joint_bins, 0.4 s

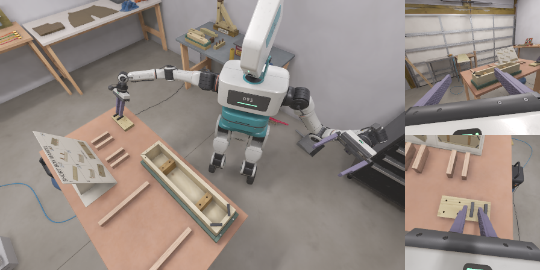R joints 126 118 -107 58 -94 69 -36, 206 -842 73, 45 -21 -87, -42 -91 0, 31. L joints -7 36 64 119 -60 90 -35, 352 373 341, 67 -74 -7, -74 -68 1, 128. Torso joints 361. Base. Camera 857 22 1015, -55 -21 -81, -32 95 -2

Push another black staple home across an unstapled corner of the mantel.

135 125 114 119 133 120 124 62 128 128 128 128 128 128 128 255 128 128 128 128
